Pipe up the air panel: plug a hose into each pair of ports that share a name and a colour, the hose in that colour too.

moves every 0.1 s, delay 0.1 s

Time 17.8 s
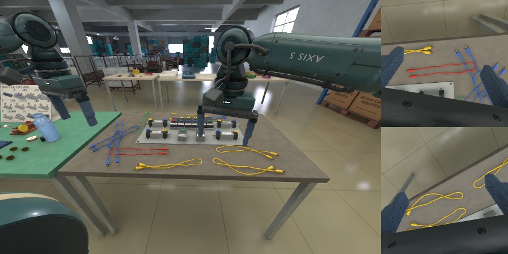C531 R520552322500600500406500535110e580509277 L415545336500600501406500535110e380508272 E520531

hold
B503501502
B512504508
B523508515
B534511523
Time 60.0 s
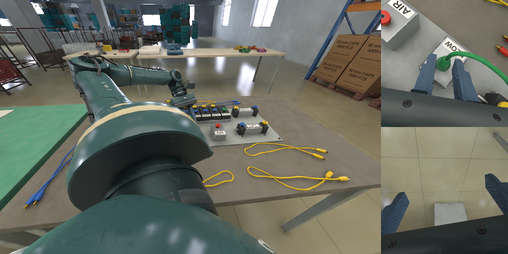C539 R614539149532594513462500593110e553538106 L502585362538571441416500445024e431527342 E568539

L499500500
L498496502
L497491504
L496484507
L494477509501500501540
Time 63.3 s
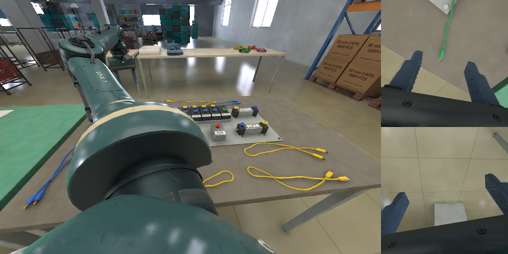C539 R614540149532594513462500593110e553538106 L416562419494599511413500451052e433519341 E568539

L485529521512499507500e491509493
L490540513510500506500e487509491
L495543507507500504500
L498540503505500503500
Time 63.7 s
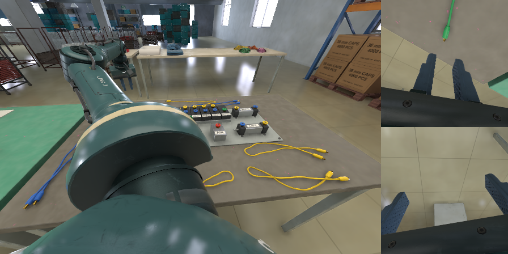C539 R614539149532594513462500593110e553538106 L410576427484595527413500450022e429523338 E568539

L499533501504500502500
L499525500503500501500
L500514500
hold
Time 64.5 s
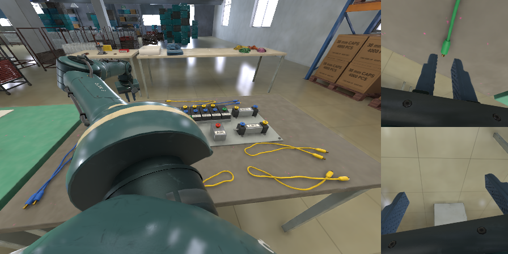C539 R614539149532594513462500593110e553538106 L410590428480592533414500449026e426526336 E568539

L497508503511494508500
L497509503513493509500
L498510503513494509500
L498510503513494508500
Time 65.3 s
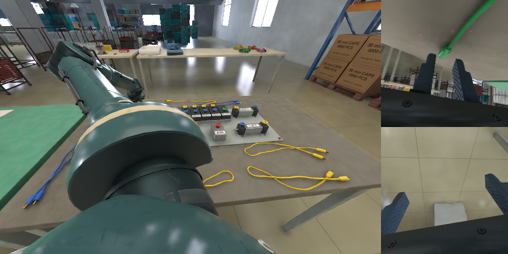C539 R614539149532594513462500593110e553538106 L408598430454571554423500436026e429520337 E568539

L498511502
L498507503
L498503502
hold
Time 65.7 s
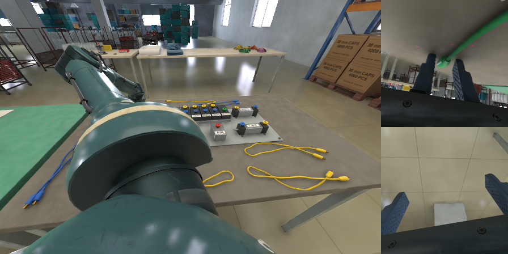C539 R614539149532594513462500593110e553538106 L407602431454570554424500435026e429522339 E568539

hold
L499501501500500500474
hold
hold
hold
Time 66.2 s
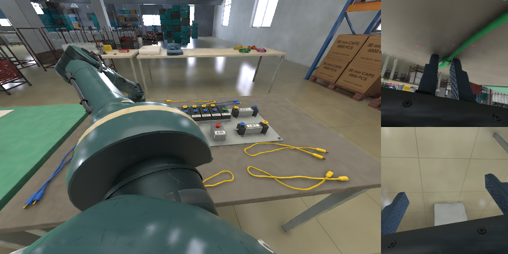C539 R614539149532594513462500593110e553538106 L407601431455570554424500436012e429522339 E568539

L500501500
hold
hold
hold
L501488499
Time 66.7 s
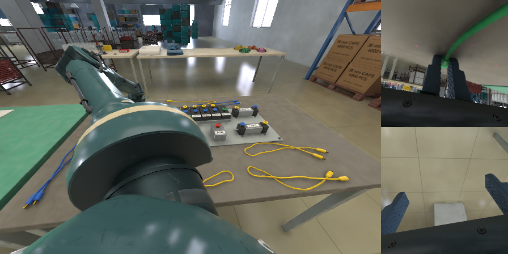C539 R614539149532594513462500593110e553538106 L407601431454570554424500435011e430522339 E568539

L502473497
L504460492
L508455488499500499500
L511459484494499495500
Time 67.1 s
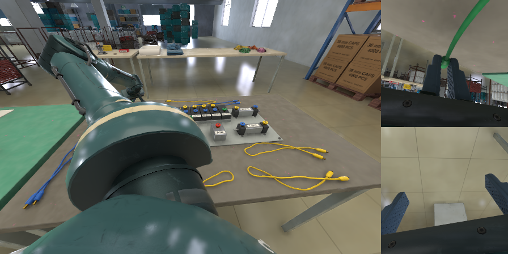C539 R614539149532594513462500593110e553538106 L410586428455571554424500436011e426513332 E568539

L513465481490499491500
L516470478487499489500
L518474476486499488500
L522477473485499487500
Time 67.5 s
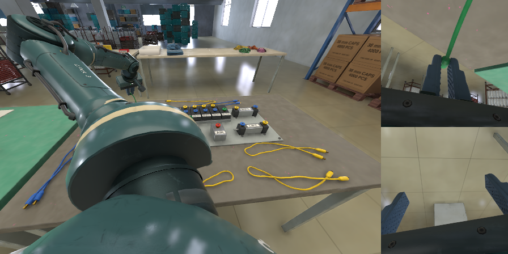C539 R614539149532594513462500593110e553538106 L416573419465585540424500435011e424508325 E568539

L524479470485499487500
L527481467485499487500
L530483466486498487500
L534486464486497487500
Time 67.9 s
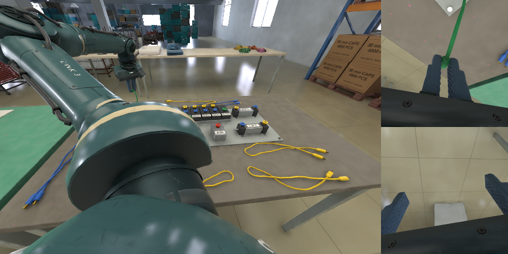C539 R614539149532594513462500593110e553538106 L428564405482596520425500434011e423505320 E568539

L537489463485497486500
L540492464485497486500
L544495465486497486500
L548497467487497487500
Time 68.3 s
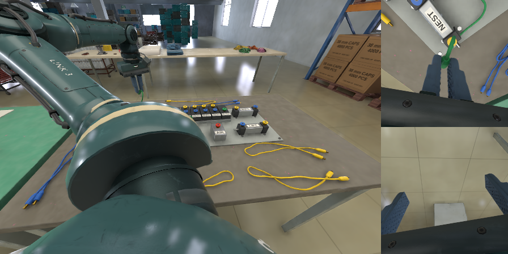C539 R614539149532594513462500593110e554538106 L445560389501600499428500431011e422504318 E568539

L551499470487496487500
L553500476487496487500e504501509
L555500481488496488500
L557500486489495488500
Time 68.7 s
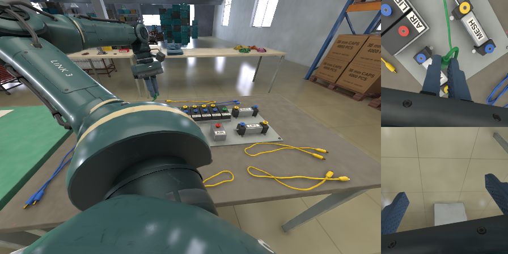C539 R614539149532594513462500593110e553538106 L467560378519597482432500427011e423504321 E568539

L557499491490495488500
L559497496490495488500
L565496499490494487500
L573493500490492485500
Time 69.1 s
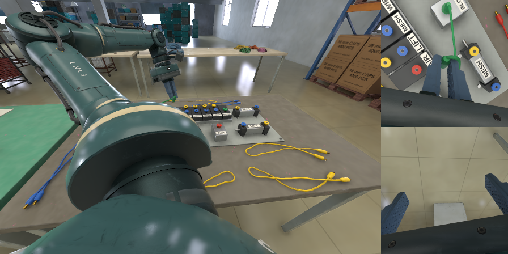C540 R614538149533594512462501593110e555538104 L485564377527592473434498425011e429508329 E568539

L502494495501499500500 B500500500
hold
L507496497
hold
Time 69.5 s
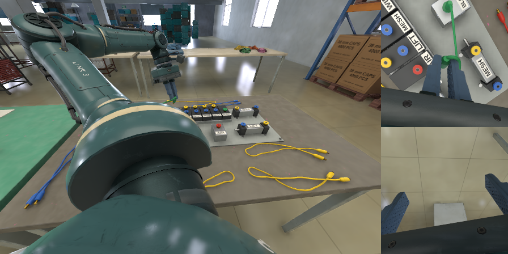C539 R614539149532594513462500593110e554538105 L482563378525593475434498425011e428507329 E568539

hold
L507496497
L506496498
L505496499
L505497499
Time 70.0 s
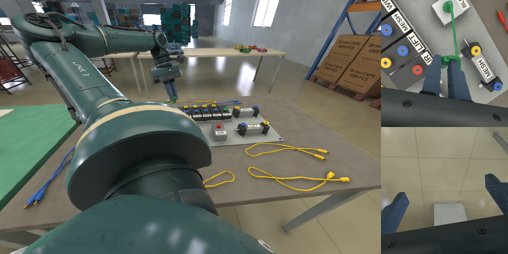C539 R614539149532594513462500593110e554538105 L482563378526593475434498425011e428507329 E568539

L504498499
L503498499
L503498499499499499500
L502499499
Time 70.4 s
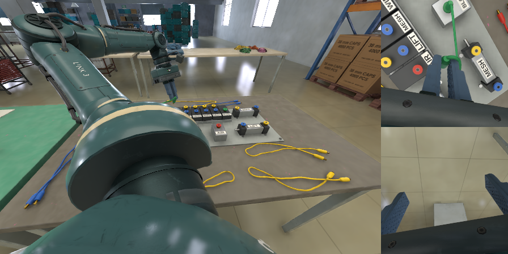C539 R614539149532594513462500593110e554538106 L482563378527593474434498425011e428508329 E568539

L502499500
L502499500
hold
hold
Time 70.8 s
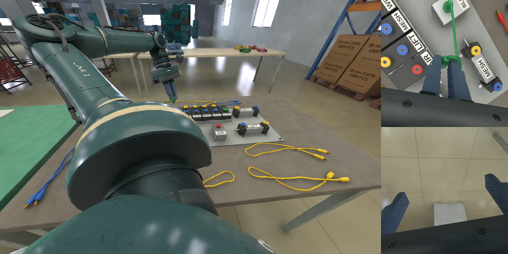C539 R614539149532594513462500593110e554538106 L482564378527593474435497424011e428508329 E568539

L493497503501501500500
L479495509502502501500
L464495514503503502500
L455496516503504503500
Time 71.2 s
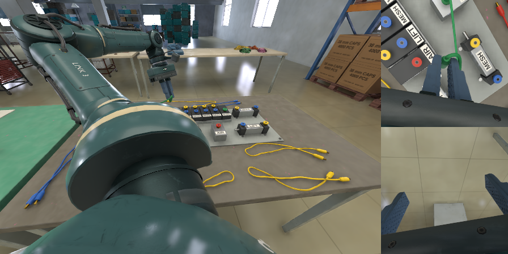C539 R614540149532594513462500593110e553538106 L473562382525594475432498426011e427508328 E568539

L451496514504505503500
L450497511504505504500
L449497509504505504500
R500500500 L449498507504505504500
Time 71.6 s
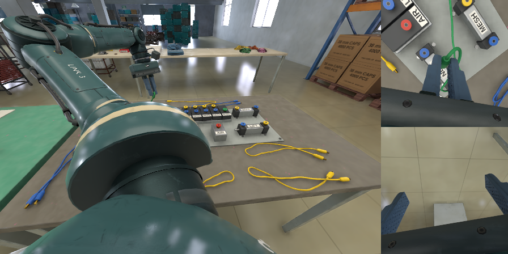C539 R614540149532594513462500593110e553538106 L452561387519596479427499431011e424509326 E568539

L450498505504505503500
L450498503504505503500
L450499501504505503500
L450500499504505504500
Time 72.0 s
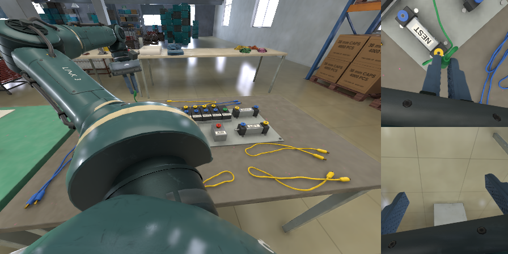C539 R614540149532594513462500593110e553538106 L431560389514598484422501437011e421510323 E568539

L450500498504505504500
L450500496504506503500
L450501495505506503500
L451501494505505503500
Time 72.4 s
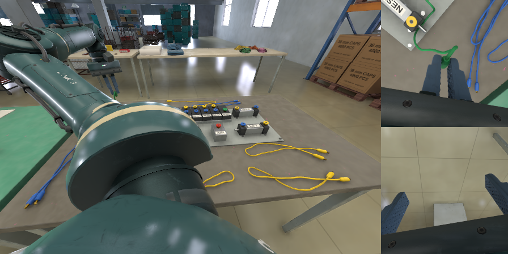C539 R614540149532594513462500593110e553538106 L409561387509599489417501444011e418513320 E568539

L451501493505506503500
L452502491505506504500
L452502489505507504500e496504494
L453502488506507504500e495504494
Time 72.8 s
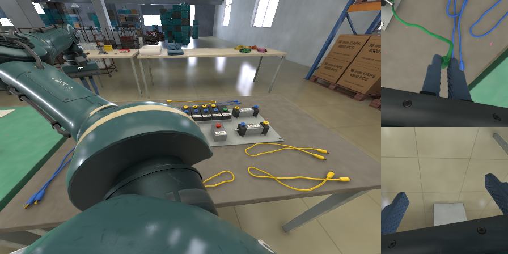C539 R614539149532594513462500593110e553538106 L387561383503600496412501452011e416515318 E568539

L456503486507508504500e492506489
L460504484508509504500e490506483
L481501484503503502500
L510496486496493499500
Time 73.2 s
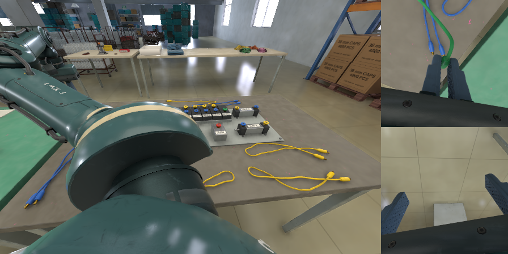C539 R614539149532594513462500593110e554538106 L372562377499600505408501460011e413517312 E568539

L533493489492488497500
L545493490492487495500e496498486
L550494492493488495500e490518489
L550495495494490495500e490526494
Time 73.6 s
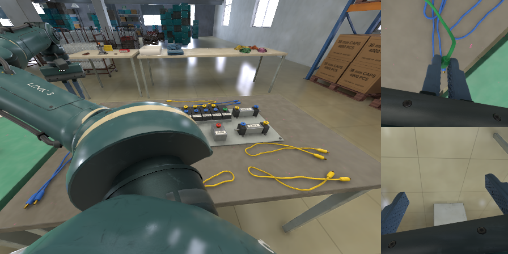C539 R614539149532594513462500593110e553538106 L390560373504600494417500444011e411517306 E568539

L549495496494490495500e495517499
L550496497495491496500e498508500
L552497498495491496500
L551498499495492495500
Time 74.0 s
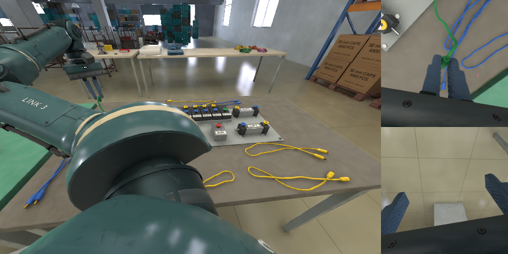C539 R614539149532594513462500593110e553538106 L411558371511599488426500433011e409522305 E568539

L552500501496492495500
L552501502496492495500
L551501503496492495500
L550502503497493495500
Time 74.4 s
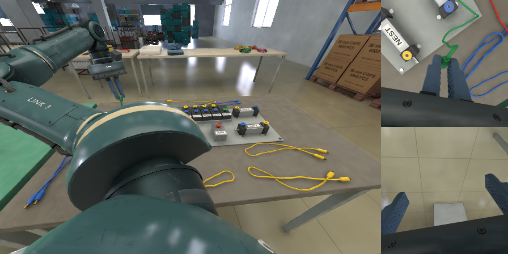C539 R614539149532594513462500593110e553538106 L433558371519597483434500425011e410523309 E568539

L549504504497493496500
L545505504497493496500
L539505505497494496500
L533505505498495496500
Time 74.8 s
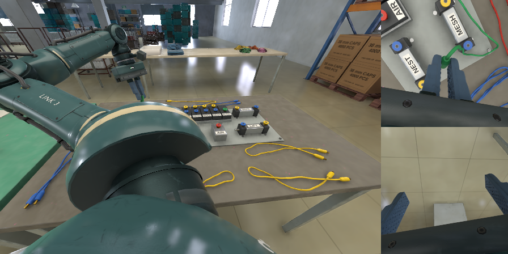C539 R614539149532594513462500593110e553538106 L453560373526595481442500419011e412523315 E568539

L522504504499496497500
L509502501
hold
hold
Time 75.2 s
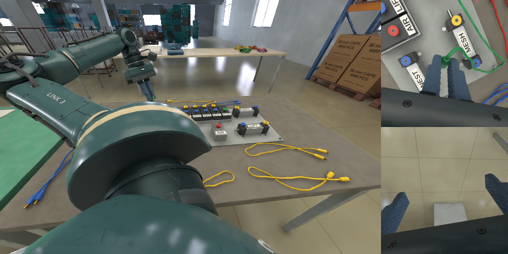C539 R614539149532594513462500593110e553538106 L459561374530594481445501417011e413524317 E568539

L502499500
L511498498
L520496493
L524492480498500498500
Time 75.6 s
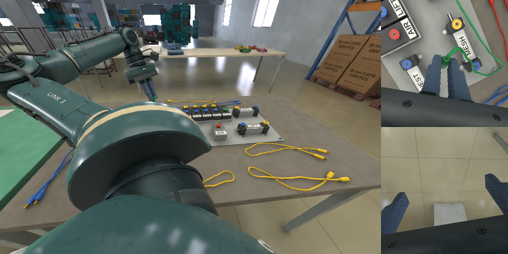C539 R614539149532594513462500593110e553538106 L463560372529594481445501417011e414523317 E568539

L524489466497500495500
L522487456496500494500e490505479
L521487454496500494500e491507480
L527488458495500493500e493513488
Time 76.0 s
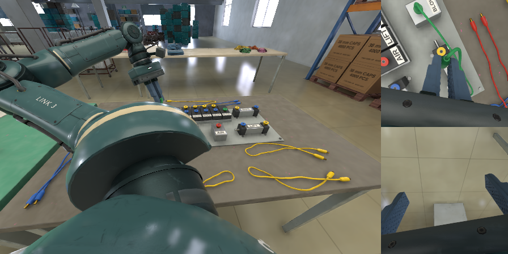C539 R614539149532594513462500593110e553538106 L473555355536590477445501417011e410525310 E568539

L535490467495500493500e498516503
L542494486495500493500e506512521
L547498504496500493500
L546502519496500494500
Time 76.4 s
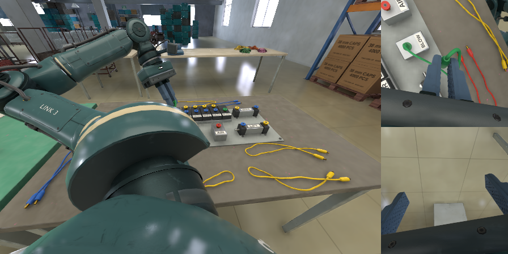C539 R614539149532594513462500593110e553538106 L490552348544585471445500417011e412529317 E568539

L542504527497500496500
L539506531498500496500
L538508534499500496500
L536510535499499497500
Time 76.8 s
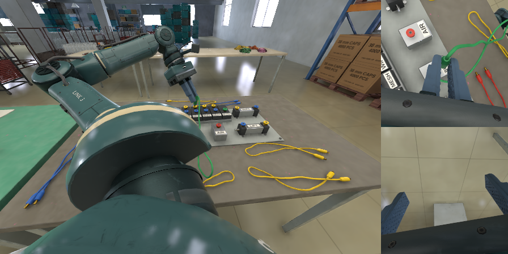C539 R614539149532594513462500593110e553538106 L508555361549581467444500417011e424528334 E568539

L535511536499499497500
L534512537499500497500
L533513537499500497500
L532515537499500497500
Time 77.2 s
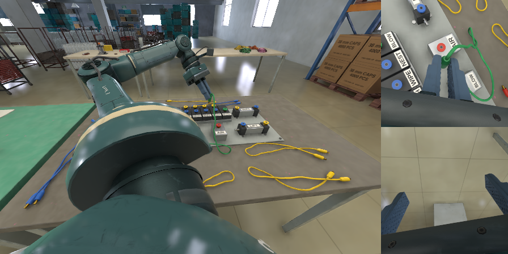C539 R614539149532594513462500593110e553538106 L523560376553577465444500417011e438531348 E568539

L530517536499499497500
L527520533498499496500
L523522529498500496500
L517522521498500496500
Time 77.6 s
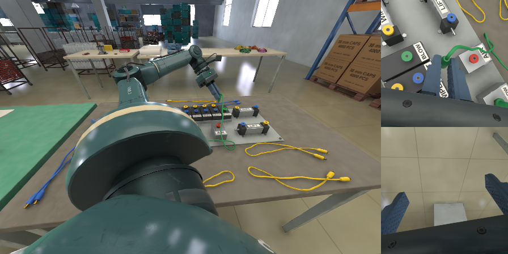C539 R614539149532594513462500593110e553538106 L535568390557573462445500417011e454537356 E568539

L510521513499499497500
L504513506500499498500
hold
hold
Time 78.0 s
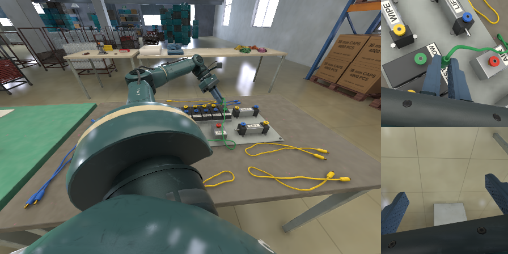C539 R614539149532594513462500593110e553538106 L538574394559571461445500416011e457539358 E568539

hold
L508501506
L515504511
L519508513
L517510512
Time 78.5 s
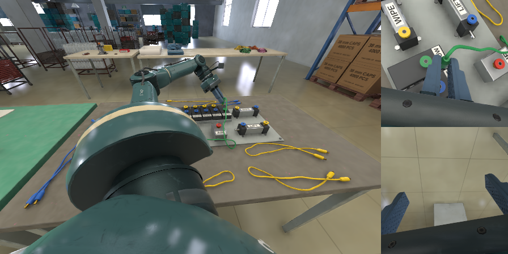C539 R614539149532594513462500593110e553538106 L542575397559571461445500416011e465542360 E568539

L511511508
L505511504500500500500
L501509502
L500506501
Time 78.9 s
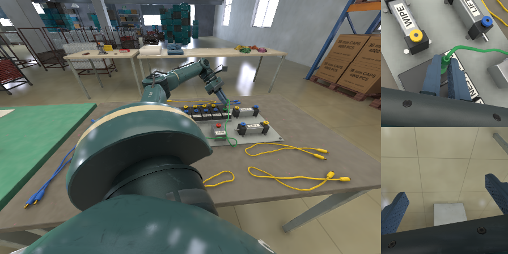C539 R614539149532594513462500593110e553538106 L547580400559571461445500417011e470544361 E568539

L500505500
L500506500
L500508500
L500510500
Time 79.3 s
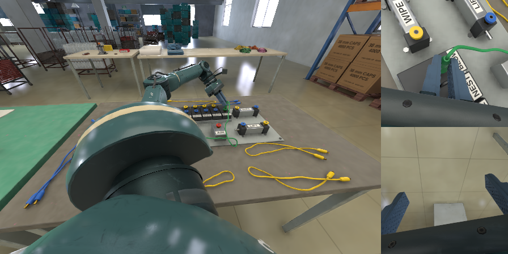C539 R614539149532594513462500593110e554538106 L547582400559570461445500416011e470545361 E568539

L500510500
hold
hold
L501513500500500503500
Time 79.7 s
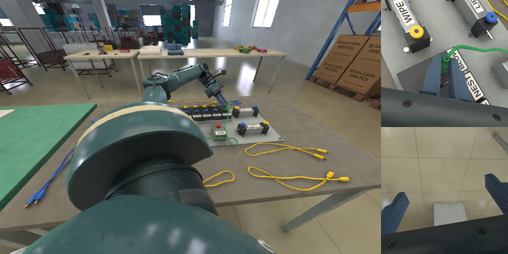C539 R614539149532594513462500593110e554538106 L547583400560570461445501416011e470545361 E568539

L501515500500500503500
L501518500
L501521500
L501521500501501505500
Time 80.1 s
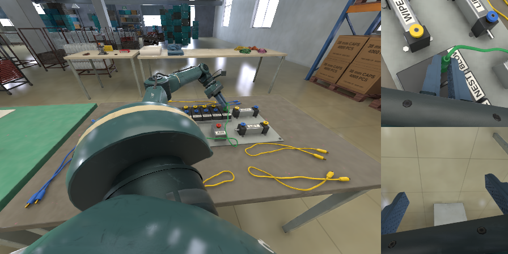C539 R614540149532594513462500593110e554538107 L547583401561569461445501416011e470546361 E568539

L502521500502501508500
L502520500504500510500
L502515500504500509500
L501509500501500504500
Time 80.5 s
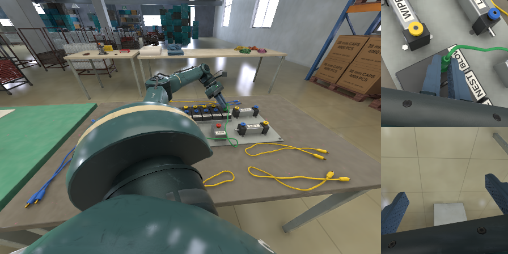C539 R614540149532594513462500593110e554538106 L547584401557573462445500416011e471546362 E568539

L501503500499500499500
L500499500499500497500
L501496500499500498500
L501495500
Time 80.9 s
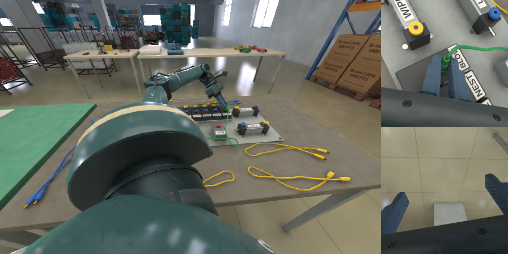C539 R614539149532594513462500593110e554538106 L547584400558572461445500416011e470545361 E568539

L501495500500500498500
hold
hold
L500498500
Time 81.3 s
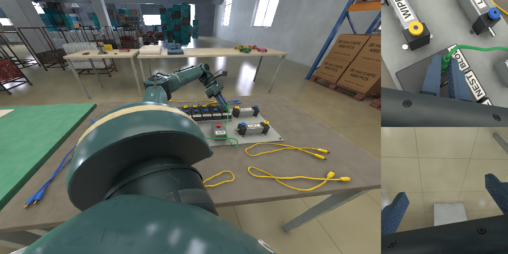C539 R614539149532594513462500593110e554538106 L547584400558572461445500417011e470545360 E568539

L500500500500500499513
L500501500
hold
hold
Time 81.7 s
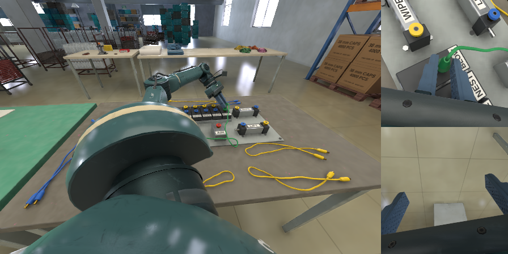C539 R614539149532594513462500593110e553538106 L547584400559571461445500417024e470545361 E568539

L499500501
L498496502
L496491502
L493484504
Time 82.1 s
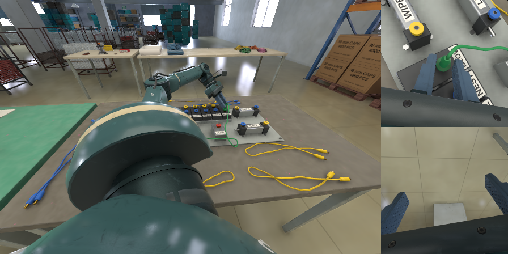C539 R614539149532594513462500593110e553538106 L546583400559571461445500417024e470545361 E568539

L491478506500500500497
L490476507503499505497
L489476507507499510500
L483477510509499514500
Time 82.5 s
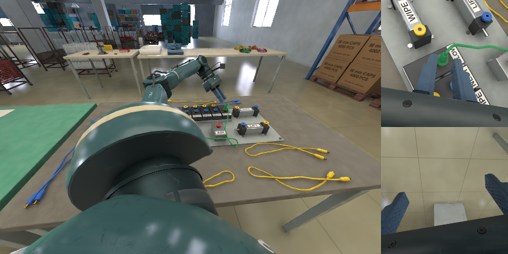C539 R614539149532594513462500593110e553538106 L542574403555575464446500416021e471542361 E568539

L476480514509499515500
L469484518509498515500
L463488521510498515500
L458492524510499515500
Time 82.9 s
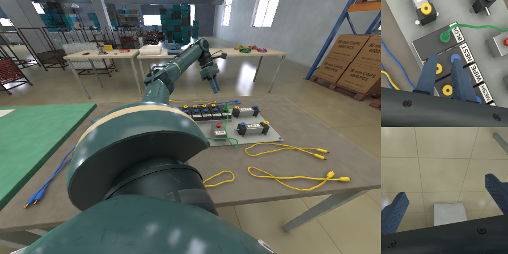C539 R614539149532594513462500593110e553538106 L531566410538589477448500415021e473539361 E568539

L455495525509499515500
L453498527509499515500
L453499527509499515500e502490499
L453500526508499515500
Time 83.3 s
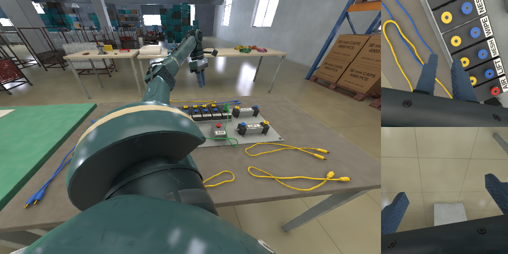C539 R614539149532594513462500593110e553538106 L511564421518598490449501414021e474535361 E568539

L452501527509499515500
L453503527509499515500
L454505527509499515500
L456510526509499516500
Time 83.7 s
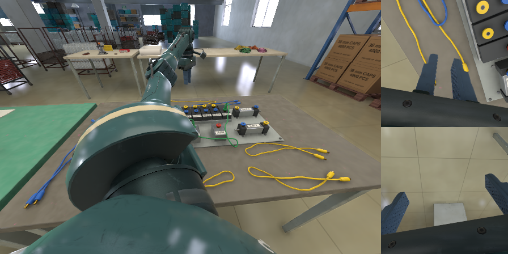C539 R614539149532594513462500593110e553538106 L490564432496600502451500413021e476532361 E568539

L459516525509499516500
L464525522509499516500
L470531518509499516500
L477536514508499515500
